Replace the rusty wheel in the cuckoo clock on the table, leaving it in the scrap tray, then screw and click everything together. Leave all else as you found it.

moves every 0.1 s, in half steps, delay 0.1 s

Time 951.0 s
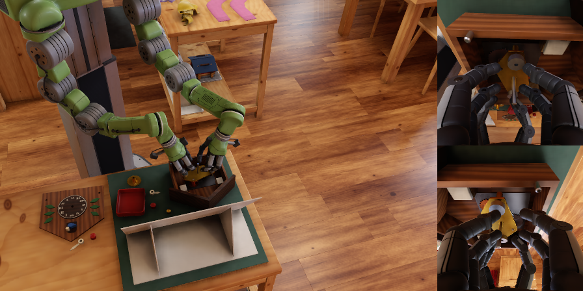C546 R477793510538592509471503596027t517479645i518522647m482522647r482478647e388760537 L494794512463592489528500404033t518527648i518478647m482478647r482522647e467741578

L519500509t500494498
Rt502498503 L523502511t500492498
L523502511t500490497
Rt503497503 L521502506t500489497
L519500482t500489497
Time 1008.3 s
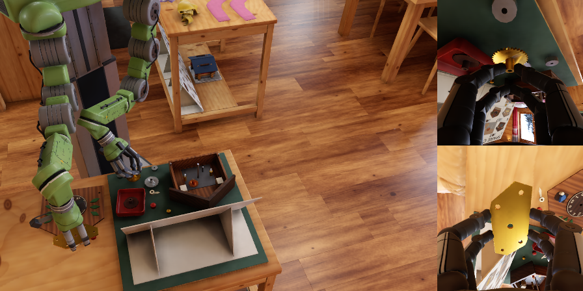C546 R403758410500600500446500584051t519467646i518534646m482534646r482466646e382712484 L428794503558576471544501590009t518512647i518487647m482495646r482507646e419765591

Lt500490495i500515494m500512494r500488494
Lt500488494i500516493m500513493r500487493
Lt500489495r500487494
hold
Re500482500 Le500502497
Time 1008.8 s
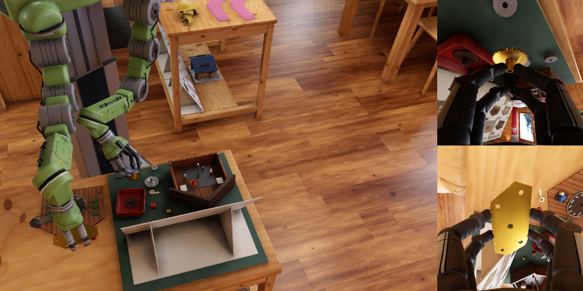C546 R403758410500600500446500584051t519467646i518534646m482534646r482466646e382712484 L428793503558576472543500590008t518511647i518487647m482495646r482506645e419765590

Re499474501
Re499470501 Le500498497
hold
hold
hold
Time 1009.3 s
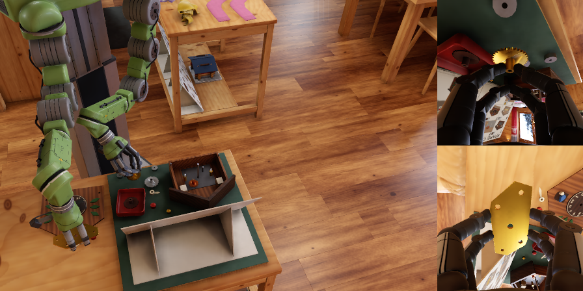C546 R403758410500600500446500584051t519467646i518534646m482534646r482466646e382707485 L428793503558576472543500590008t518511647i518487647m482495645r482506645e419765590

L517472505500494503500
L536448509500486506500
L556446511500476508500
L571462515503468508500
L580474515503464508500
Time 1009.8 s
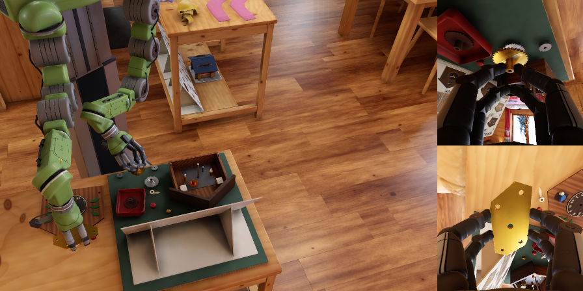C546 R403758410500600500446500584051t519467646i518534646m482534646r482466646e382707485 L435786504558579477535502594008t518511647i518487647m482495645r482506645e420763588

L580480515502462507500
Rt500515497i500475493 L577484515502462504500
L577482515503462503500
L577482515501464501500
L578482516503462500500
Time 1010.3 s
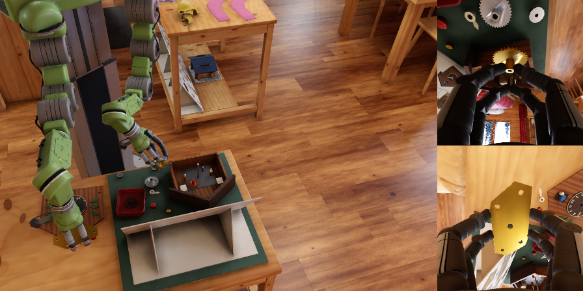C546 R403758410500600500446500584052t519467646i518534646m482533646r482466646e382707485 L457780509557582500498501600008t518511647i518487647m482495645r482506645e428757580

L577484518503462497500
L575482516503464497500
L575482516501464496500
L575482516501464493500
L573486516503464491500
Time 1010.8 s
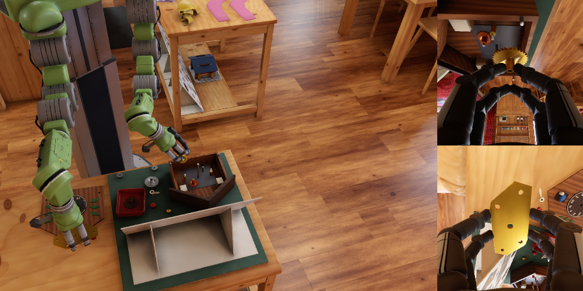C546 R403758410500600500446500584052t519467647i518534646m482533646r482466646e382707485 L478777513555581521465499594008t518511647i518487647m482495645r482506645e436748573

L571492515503466491500
L561508514503472491500
L547524511501478493500
L526528508500488494500
L509522505
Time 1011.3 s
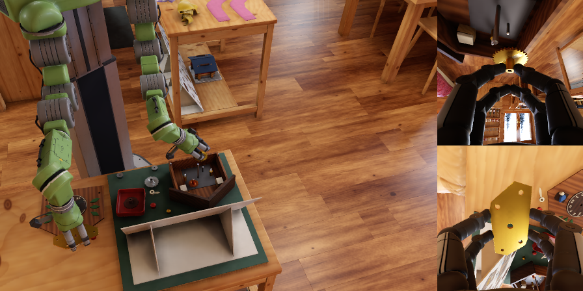C546 R403759410500600500446500584052t519467647i518534646m482533646r482466646e382707485 L493779517552577538442499581008t518511647i518487647m482495645r482506645e443746567

L500512506499500499500
hold
hold
hold
L499510501
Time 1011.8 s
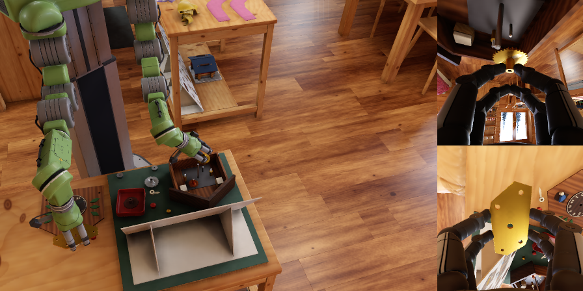C546 R402758410500600500446500584052t519467647i518534646m482533646r482466646e382707485 L494781517553576538441500581008t518511647i518487647m482495645r482506645e443747568

L497524503
L497534503e503510497
L499534504499500501500e501506499
L500528503
L499520504
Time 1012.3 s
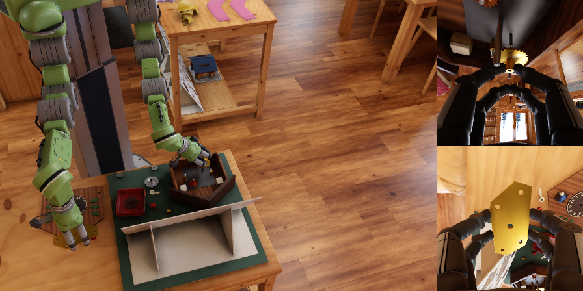C546 R403758410500600500446500584052t519467647i518534646m482533646r482466646e382707485 L494789517552577538441500581008t518511647i518487647m482495645r482506645e443750568

L500508503500500500500
hold
hold
hold
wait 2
L497498506
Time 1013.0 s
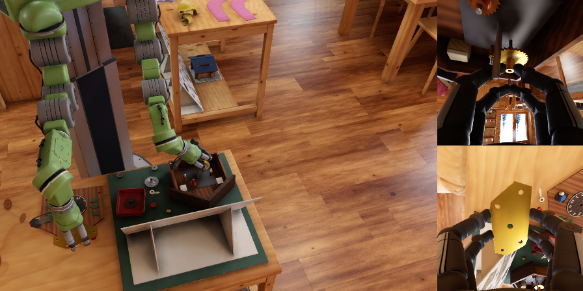C546 R403758410500600500446500584052t519467647i518534646m482533646r482466646e382707485 L494791517552577538441500581008t518511647i518487647m482495645r482506645e443750568

hold
hold
hold
hold
L500500500
L500504500
